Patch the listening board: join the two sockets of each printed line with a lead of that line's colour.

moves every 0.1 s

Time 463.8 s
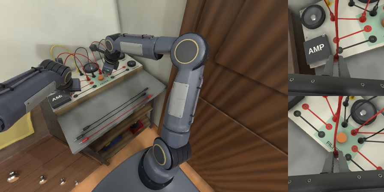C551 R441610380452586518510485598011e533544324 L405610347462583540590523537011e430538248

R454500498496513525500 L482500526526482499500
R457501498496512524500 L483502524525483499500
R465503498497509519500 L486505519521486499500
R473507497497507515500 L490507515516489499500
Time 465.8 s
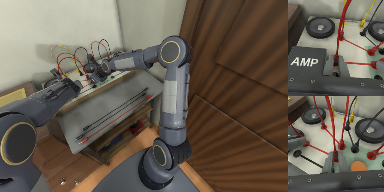C550 R418620379427564525532500595011e524549333 L396620360450564558576499565011e443542260

R500507499 L500507499
R500509499 L500509499
R501509499 L500509498
R501510499 L500511498
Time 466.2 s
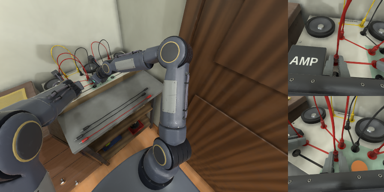C550 R418621379426563526532499595011e524550334 L396621361450563559576499565011e445543262

R501512499 L500513498
R501514499 L500514498
R501516499 L500516498
R501516498 L501516498
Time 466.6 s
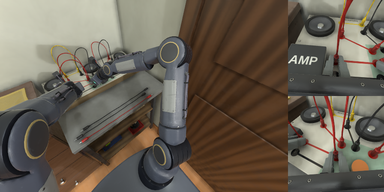C550 R418622380426562526532499595011e524551335 L396622361449562560576499565011e446544263

R501516498 L501517498
R500500499499500499500 L499501500498500499500
R500500499498500498500
L499500499
